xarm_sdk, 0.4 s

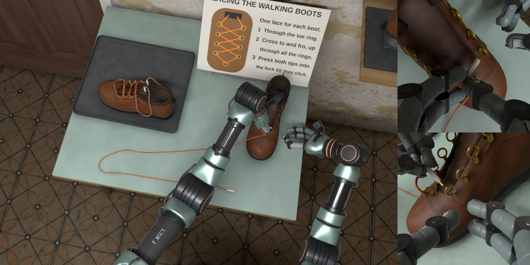R 702 -68 851, 22 78 -58, 83 -46 -31, 8, tips 0 -13 145, 12 12 147, -12 12 147. L 696 25 877, 13 -26 -96, -68 -72 10, 0, tips 0 6 147, 12 -6 148, -12 -5 148. Base. Camera 131 58 2144, 34 11 -93, 34 -94 1
right.set_servo_cartesian([702.0, -67.6, 850.8, -152.0, -49.1, 38.9])
right.set_gripper_position(52)
right.move_thumb(0.0, -12.9, 145.3)
right.move_index(11.5, 12.0, 146.6)
right.move_middle(-11.5, 11.9, 146.5)
left.set_servo_cartesian([695.8, 24.9, 877.2, 173.9, -15.7, -41.7])
left.set_gripper_position(0)
left.move_thumb(0.0, 6.0, 146.7)
left.move_index(11.5, -5.7, 147.8)
left.move_middle(-11.5, -4.8, 147.5)
base.move(0.0, 0.0, 0.0)

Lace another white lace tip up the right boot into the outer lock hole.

right.set_servo_cartesian([702.0, -67.4, 850.6, -152.2, -49.1, 38.9])
right.set_gripper_position(56)
right.move_thumb(0.0, -13.2, 145.4)
right.move_index(11.5, 12.3, 146.7)
right.move_middle(-11.5, 12.2, 146.6)
left.set_servo_cartesian([696.4, 24.6, 875.6, 174.1, -16.1, -41.7])
left.move_thumb(0.0, -0.7, 143.8)
left.move_index(11.5, 0.7, 145.3)
left.move_middle(-11.5, -0.1, 145.7)
base.move(0.0, -0.2, 0.0)
